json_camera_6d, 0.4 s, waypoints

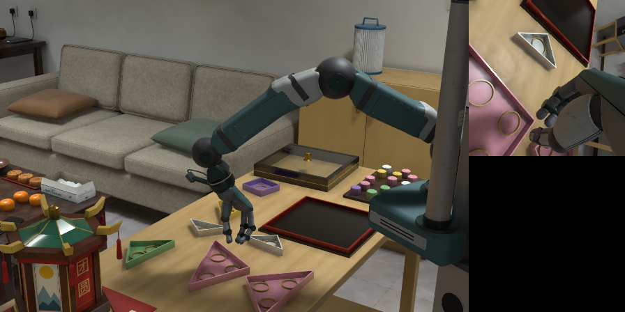R 1 209 1644, -9 99 -6, 84 11 54, 13, tips 15 33 125, 21 61 125, 4 61 125. Base. Camera 834, 1 -94 -33
{"arm": {"position": [0.001, 0.209, 1.644], "rotation": [-0.540, -0.003, 0.841, 0.836, 0.108, 0.538], "gripper": 0.013, "thumb": [0.015, 0.033, 0.125], "index": [0.021, 0.061, 0.125], "middle": [0.004, 0.061, 0.125]}, "base": [0.000, 0.000, 0.000]}

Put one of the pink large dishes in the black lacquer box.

{"arm": {"position": [0.001, 0.221, 1.684], "rotation": [-0.501, -0.009, 0.865, 0.857, 0.134, 0.498], "gripper": 0.013, "thumb": [0.015, 0.033, 0.125], "index": [0.021, 0.061, 0.125], "middle": [0.004, 0.060, 0.126]}, "base": [0.000, 0.000, 0.000]}
